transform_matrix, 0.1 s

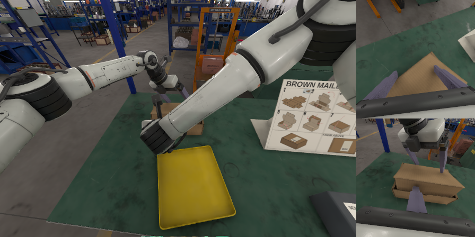R 498 45 106, 76 1 -65, 1 -100 0, 0. L 644 -2 100, 19 -44 -88, -49 -82 30, 125. Base. Head 0 46. Camera 150 0 484, 70 0 -72, 0 -100 0
right matrix: 0.650 0.014 0.760 0.498 0.010 -1.000 0.009 0.045 0.760 0.002 -0.650 0.106; gripper: 0.000
left matrix: 0.849 -0.492 0.193 0.644 -0.374 -0.817 -0.440 -0.002 0.374 0.301 -0.877 0.100; gripper: 0.125
base: 0.000 0.000 0.000
head: 0.001 0.799

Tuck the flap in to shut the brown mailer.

right matrix: 0.647 0.011 0.763 0.497 0.009 -1.000 0.007 0.044 0.763 0.002 -0.647 0.104
left matrix: 0.859 -0.470 0.203 0.647 -0.388 -0.856 -0.341 -0.006 0.334 0.214 -0.918 0.092; gripper: 0.124
head: 0.000 0.797
